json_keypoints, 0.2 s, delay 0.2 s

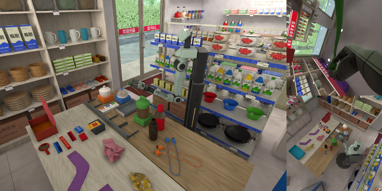R 601 172 348, 98 -9 16, -5 72 69, 13, tips 21 34 148, 21 79 149, 8 54 76, -14 52 68. Base. Camera 279 1626 1043, 11 -86 -49, -99 -11 -1
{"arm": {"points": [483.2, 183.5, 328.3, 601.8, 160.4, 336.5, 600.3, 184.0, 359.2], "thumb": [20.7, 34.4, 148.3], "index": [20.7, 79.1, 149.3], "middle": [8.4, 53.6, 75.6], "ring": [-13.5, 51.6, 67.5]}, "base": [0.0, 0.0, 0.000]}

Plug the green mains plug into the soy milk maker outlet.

{"arm": {"points": [518.2, 202.9, 323.7, 631.4, 162.2, 319.2, 635.1, 175.8, 333.4], "thumb": [23.2, 59.4, 140.2], "index": [24.4, 55.8, 141.6], "middle": [8.4, 53.6, 75.5], "ring": [-13.5, 51.7, 67.5]}}
